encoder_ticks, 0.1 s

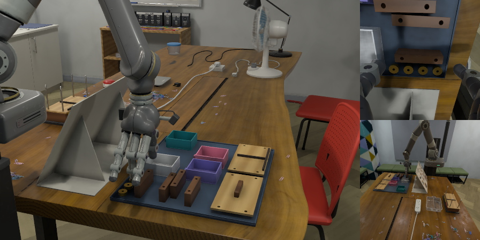R joints 35 32 -40 133 35 34 61, 184 -365 95, 0 0 -100, -100 -1 0, 115, tips 0 -71 176, 30 122 160, 0 68 178, -30 125 157. Torso joints 752. Base. Camera -765 -788 609, 89 30 -35, 32 -95 0
2449,2408,1597,3558,2447,2432,2737,115,0,-71,176,30,122,160,0,68,178,-30,125,157,752,0,0,2048

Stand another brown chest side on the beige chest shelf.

2454,2411,1603,3558,2456,2426,2733,116,0,-70,176,30,126,155,0,68,178,-30,125,157,752,0,0,2048
